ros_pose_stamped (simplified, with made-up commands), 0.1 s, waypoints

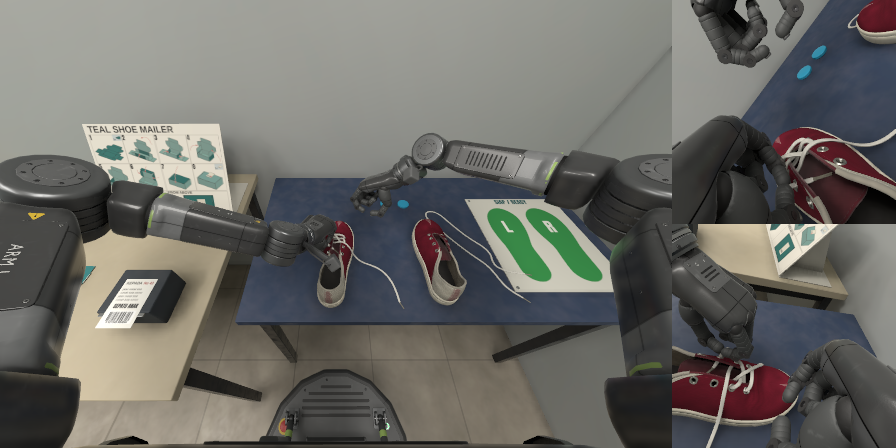R 523 -86 154, -24 13 -96, 47 88 0, 5, tips 17 32 106, 18 61 108, 7 43 74, -10 40 66, -21 39 59. L 478 27 83, 21 -6 -98, -84 49 -21, 0, tips 18 -39 107, 20 -52 109, 6 -43 68, -10 -41 60, -22 -40 55. Base. Head 0 46. Camera 101 0 602, 66 0 -76, 0 -100 0
right_pose: {position: {x: 0.5233, y: -0.0858, z: 0.1538}, orientation: {x: -0.240, y: -0.961, z: -0.034, w: 0.134}}
right_gripper: {position: 0.0051}
right_thumb: {thumb_x: 0.0173, thumb_y: 0.0323, thumb_z: 0.1063}
right_index: {index_x: 0.0180, index_y: 0.0613, index_z: 0.1077}
right_middle: {middle_x: 0.0065, middle_y: 0.0434, middle_z: 0.0737}
right_ring: {ring_x: -0.0100, ring_y: 0.0404, ring_z: 0.0657}
right_little: {little_x: -0.0213, little_y: 0.0393, little_z: 0.0593}
left_pose: {position: {x: 0.4777, y: 0.0270, z: 0.0825}, orientation: {x: -0.497, y: 0.861, z: -0.078, w: 0.077}}
left_gripper: {position: 0.0000}
left_thumb: {thumb_x: 0.0179, thumb_y: -0.0394, thumb_z: 0.1068}
left_index: {index_x: 0.0195, index_y: -0.0518, index_z: 0.1087}
left_middle: {middle_x: 0.0062, middle_y: -0.0435, middle_z: 0.0682}
left_ring: {ring_x: -0.0099, ring_y: -0.0412, ring_z: 0.0599}
left_little: {little_x: -0.0217, little_y: -0.0402, little_z: 0.0545}
base: {forward: 0.0000, left: 0.0000, turn_left: 0.000}
head: {pan: -0.001, tilt: 0.800}

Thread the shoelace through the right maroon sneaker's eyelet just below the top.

right_pose: {position: {x: 0.5227, y: -0.0855, z: 0.1536}, orientation: {x: -0.241, y: -0.960, z: -0.029, w: 0.136}}
right_gripper: {position: 0.0047}
right_thumb: {thumb_x: 0.0174, thumb_y: 0.0326, thumb_z: 0.1067}
right_index: {index_x: 0.0179, index_y: 0.0613, index_z: 0.1076}
right_middle: {middle_x: 0.0066, middle_y: 0.0432, middle_z: 0.0734}
right_ring: {ring_x: -0.0100, ring_y: 0.0413, ring_z: 0.0654}
right_little: {little_x: -0.0210, little_y: 0.0393, little_z: 0.0593}
left_pose: {position: {x: 0.4783, y: 0.0278, z: 0.0822}, orientation: {x: -0.498, y: 0.861, z: -0.078, w: 0.076}}
left_gripper: {position: 0.0017}
left_thumb: {thumb_x: 0.0179, thumb_y: -0.0333, thumb_z: 0.1062}
left_index: {index_x: 0.0185, index_y: -0.0604, index_z: 0.1076}
left_middle: {middle_x: 0.0062, middle_y: -0.0435, middle_z: 0.0739}
left_ring: {ring_x: -0.0099, ring_y: -0.0416, ring_z: 0.0640}
left_little: {little_x: -0.0207, little_y: -0.0392, little_z: 0.0586}
base: {forward: -0.0001, left: 0.0001, turn_left: 0.000}
head: {pan: -0.003, tilt: 0.793}
